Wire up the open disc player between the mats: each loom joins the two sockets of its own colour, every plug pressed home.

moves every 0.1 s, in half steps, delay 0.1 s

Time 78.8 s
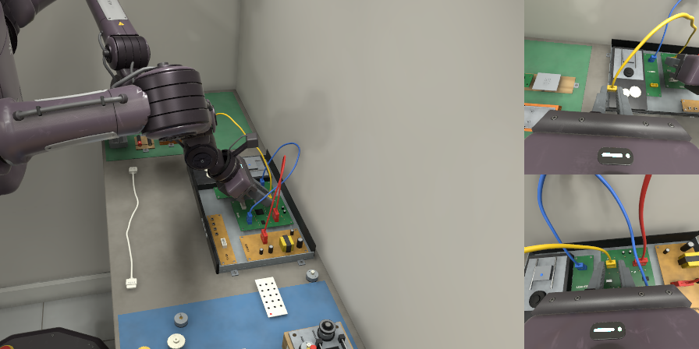C536 R518685484568570521528501404024e475587411 L476672518568571519527500404016e402587568

R472468492
R455448472496494499500
R446436450487482498504
R446436429477472499500
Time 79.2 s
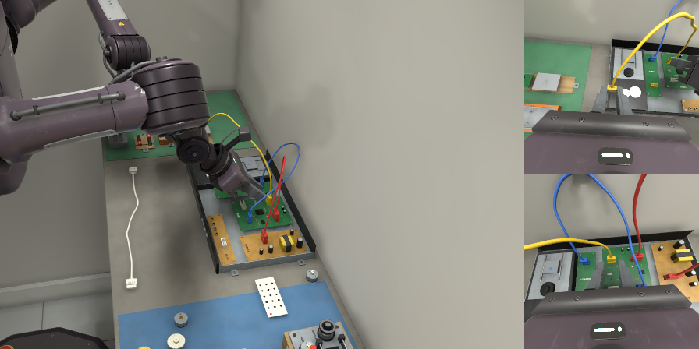C536 R512679482568570521530500405024e475582408 L476672518568571519527500404016e402587568

R449440411468462498506
R451450404465456496500e475426416
R450462403463454497500
R452476408461452498500e476470405 L503500484
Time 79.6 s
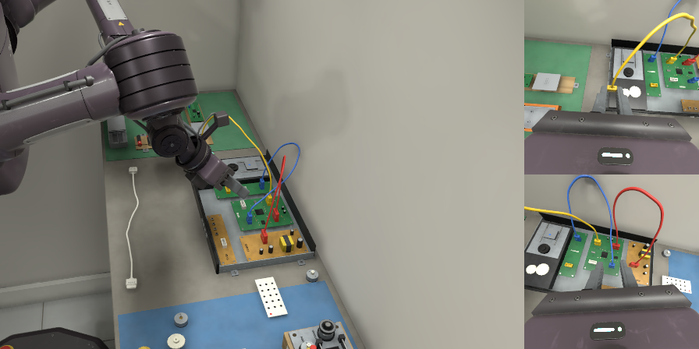C536 R501666465563574524554481418030e472566392 L476672518568571519527500404016e402587568

R458488419460450498500e488512397 L513502462
R463500424458450499500e493540399 L524508438
R465510423457448497500e488542409 L532512416
R463512424459448496500e482538418 L528516418
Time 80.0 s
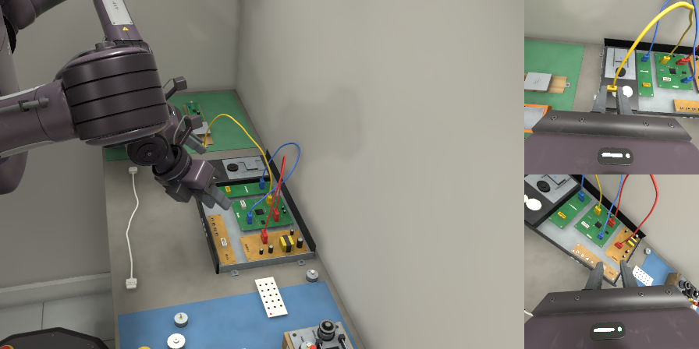C536 R492662447556580523578459452030e468566370 L479673511568571519527500404016e413587563

R461508424459448496500e477540421 L518520438
R463508436463456497500e479538435 L509520462
R470506453472466498500e481520460 L504514480
R483502472480478498500 L502508493
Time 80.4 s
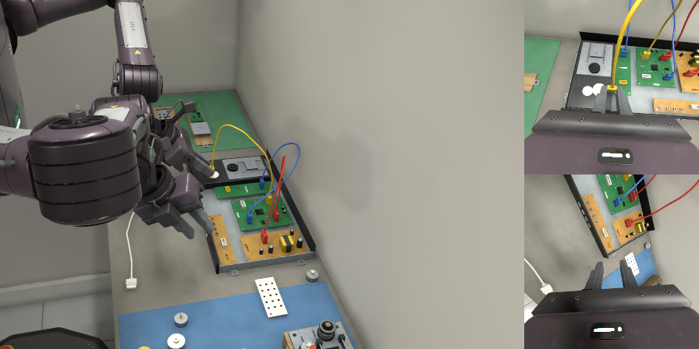C536 R484665431550585519586450497030e463574353 L484678497568571520527501404016e429591549

R491502484489486499500
R495502491494494500500
hold
L496498499
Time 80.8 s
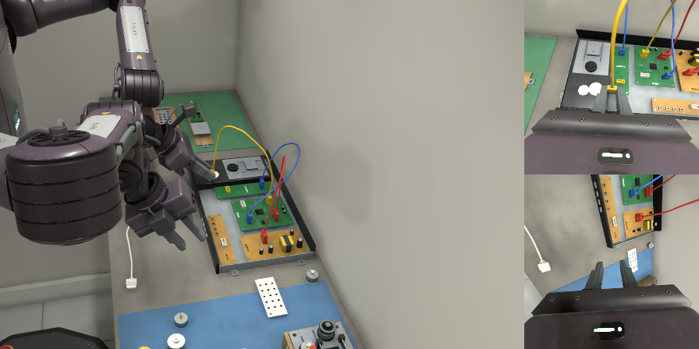C536 R482666426549586516585449513030e460575349 L485679496568571519527500404016e430592548

hold
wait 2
R496498501
R497498503 L497500503
R497498503
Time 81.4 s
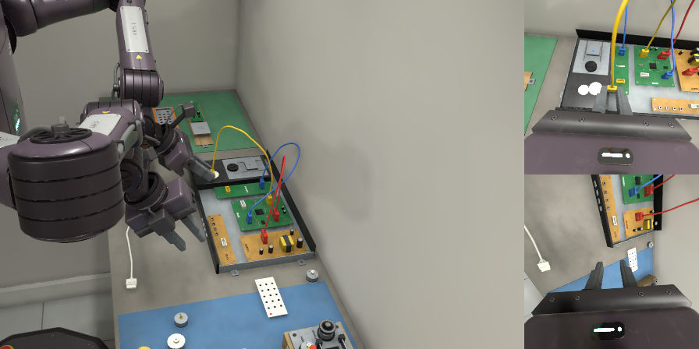C536 R482666426549586516585449513030e461575349 L485679496568571519527500404016e430592548

R497498503
hold
hold
hold
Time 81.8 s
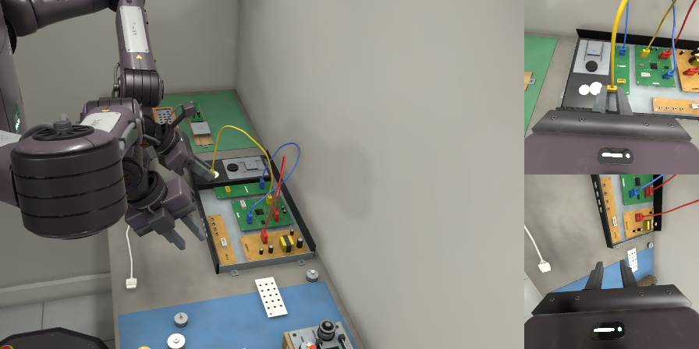C536 R482666426549586516585449513030e461575350 L484679496568571519527500404016e430592548

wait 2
L522502491
L543506484
L541508485
L530508488
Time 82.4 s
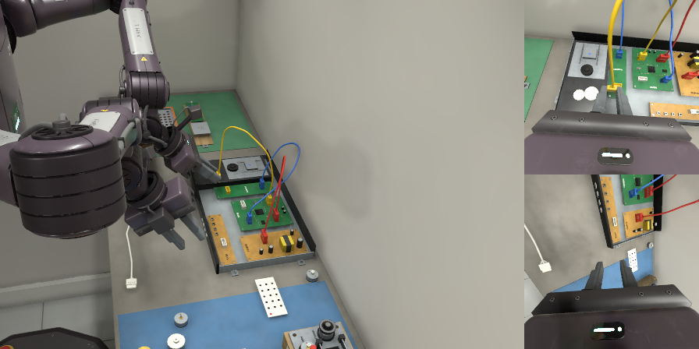C536 R482666427549586516585449513030e461575350 L489680495568571520528500404016e432593546

L513510494
L501510497
L498506501
hold
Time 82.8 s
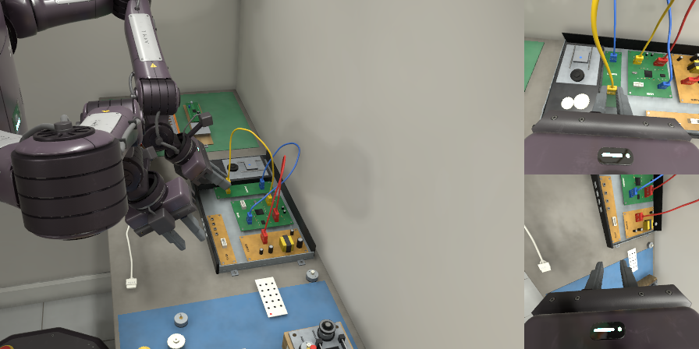C536 R482666426549586516585449513030e461575350 L494682493568571520527500404016e433594544

hold
hold
L496502501
L496506501
L496506501
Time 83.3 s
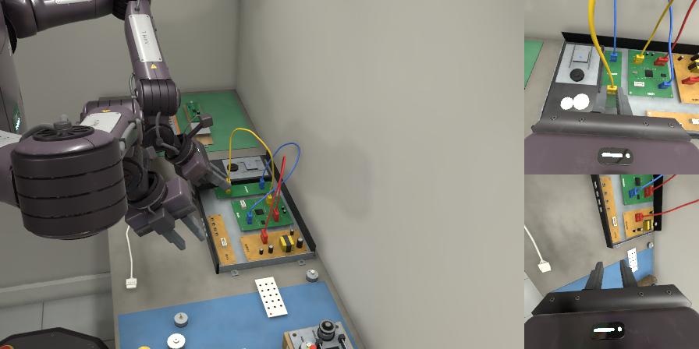C536 R482666426549586516585449513030e461575350 L494683493568571519527500404016e433594544

L497508499
L496510499
L496514501
L496518501
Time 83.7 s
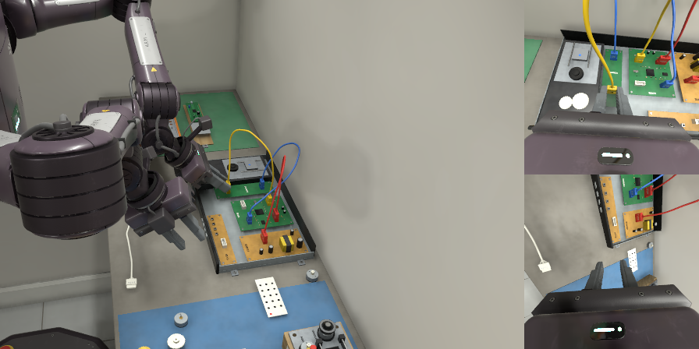C536 R482666426549586516585449513030e461575350 L494684493569570520527500404016e433595544

L496520501
L496518501
hold
hold
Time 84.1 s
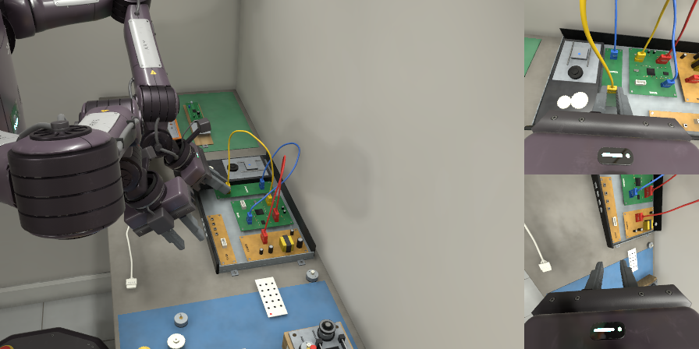C536 R481665426549586516585449513030e461575350 L494685493570569520528500404016e433596544

L496506501
L496498501
L496496501
hold
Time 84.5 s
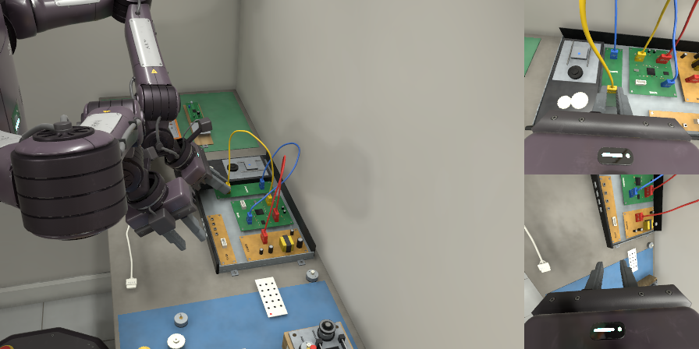C536 R482666426548586516585450513030e461575350 L494685493568571519527500404016e433596544

hold
L496496499
L496496499500500500510
L496496499500500500508
hold
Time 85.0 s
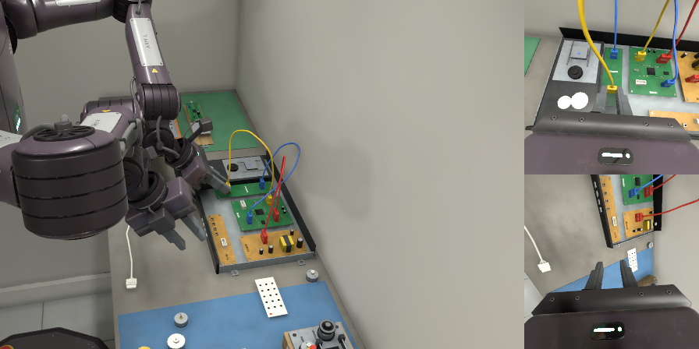C536 R482666426549586516585449513030e461575350 L494685493568571519527500404016e433596544

hold
hold
hold
L496494501
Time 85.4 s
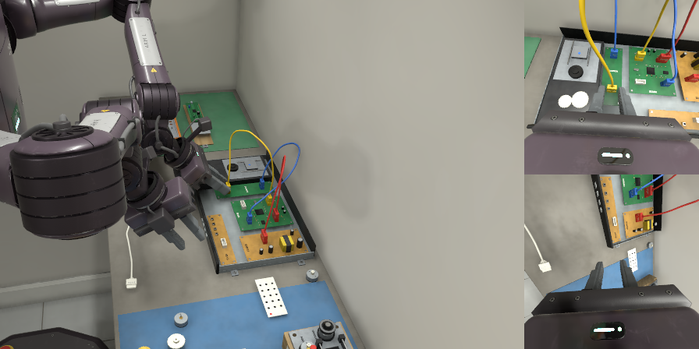C536 R482665426549586516585449513030e461575350 L493685493568571519527500404024e433596544

L482478495
L462458493502502499500
L447440506512516505503
L442432523523530512505e465440534
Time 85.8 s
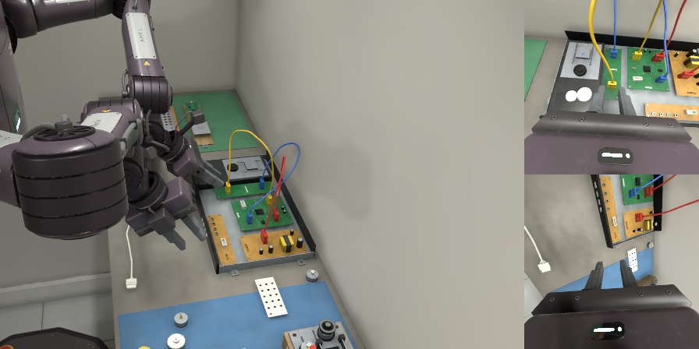C536 R482666426549586516585450513030e461575350 L488679492568571519525502403024e433594545

L443436539530544516500e441434552
L445446551536552520506
L447460552538554520500
R494502500496500501500 L452472547540556519500
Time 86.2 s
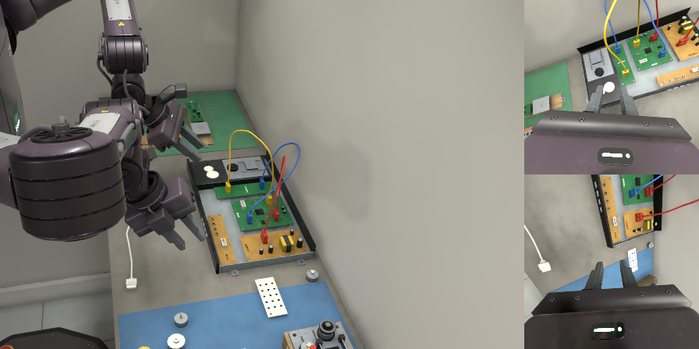C536 R482666426549586516585449513030e461575350 L476666501565575514490526404030e420582556

R473516496480504509500e540484573 L458486541540556521500
R454530494459508515500e565470645 L463496535540556521500
R446536496449508518500e554462682 L465502536538556520500
R444534495449510518500e523464686 L464506539538556520500
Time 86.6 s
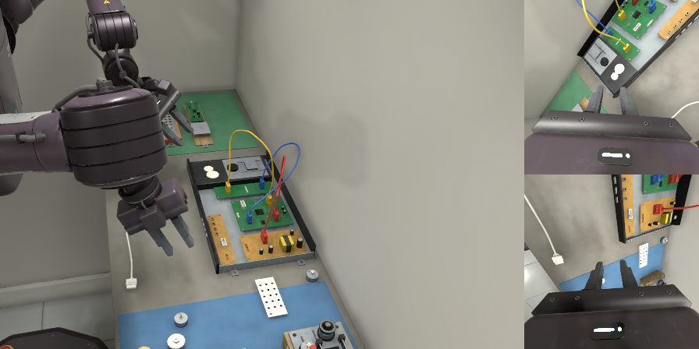C536 R475670425542591496590460519030e468571366 L468663509558581511447547429030e404578566

R441532492449510516500e502474678 L462506537540556519500
R440530490449510516500e486492668 L462506533540554519500
R442530489449510518500e472506656 L471504526533544517500
R444528490452510520500e463518640 L481502519523532512500
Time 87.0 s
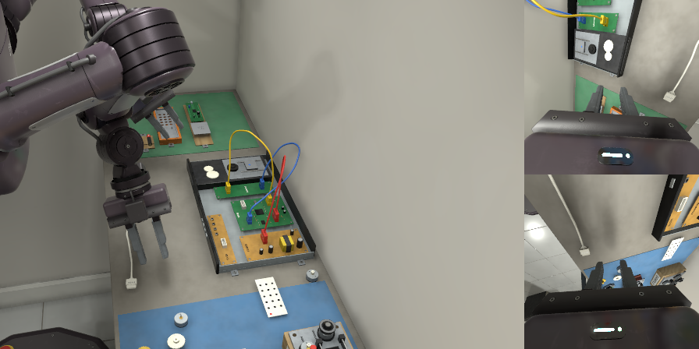C536 R463677424528586458595481523030e470566404 L460665518551585512420552471030e393579570

R453522492461508517500e461520609 L487502511515520508500
R467516494472506511500e465518580 L491500505508512504500e492510502
R479510494482504508500e478516549 Le495512504
R486504496491502505500
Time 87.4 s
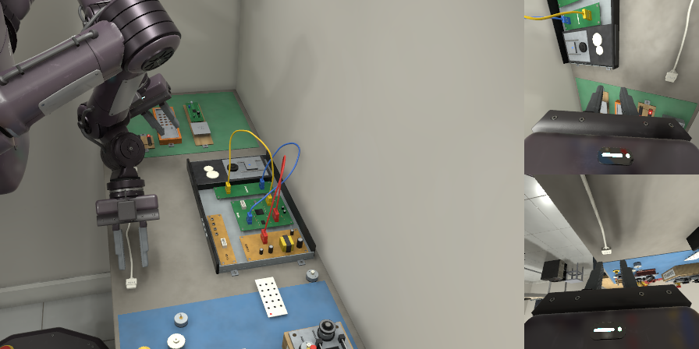C536 R454682423516574435598497521030e462569429 L458665521548587513414550488030e390579571

R492502496496500501500
hold
hold
hold
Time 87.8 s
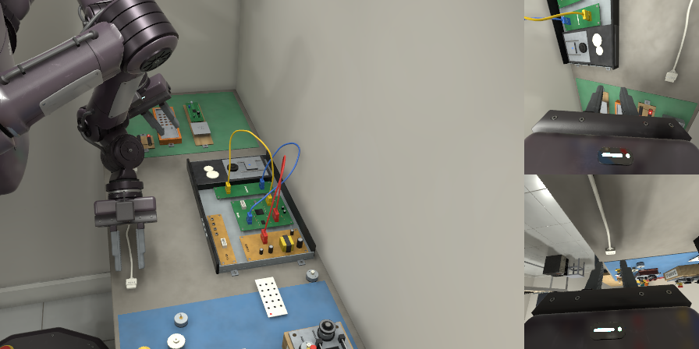C536 R453683423515572432598499521030e461571433 L458665521548587513414550488030e390580571

hold
hold
R501500496 L499498496
L501498496
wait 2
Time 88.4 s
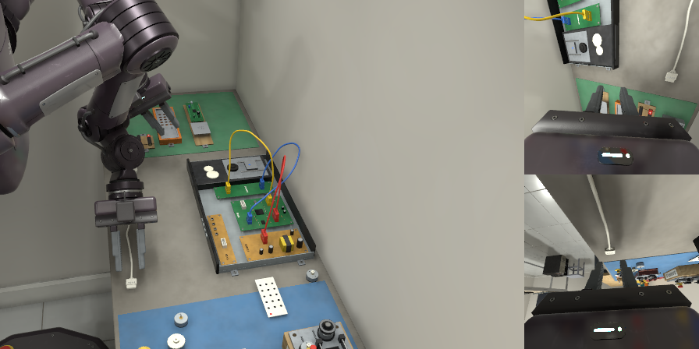C536 R453683423515572432598499521030e461571432 L458665520548587513414550488030e390580571

L497498497
hold
L499498496502500499500
L499498498
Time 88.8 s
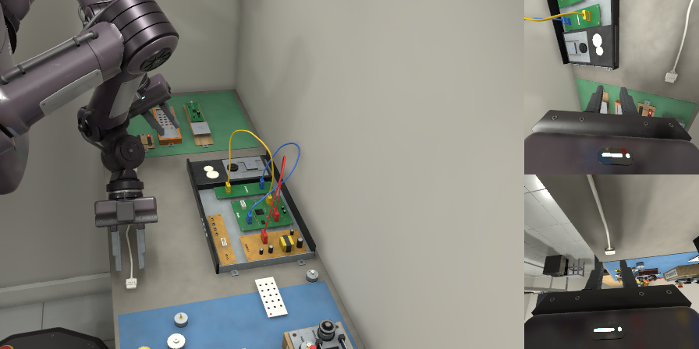C536 R453683423515572432598499521030e461571432 L458665520548587513414550488030e390580571

hold
hold
hold
R498514494
R500528494500502500500
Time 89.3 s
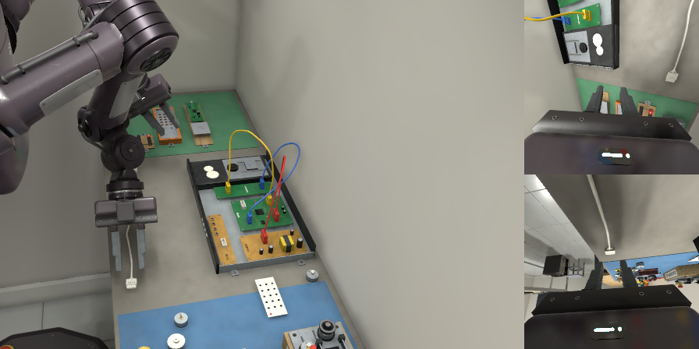C536 R453683423515572432598499521030e461571432 L458665520548586514414550488030e390580571

R500530494
R499522496
R498516494
R499512496
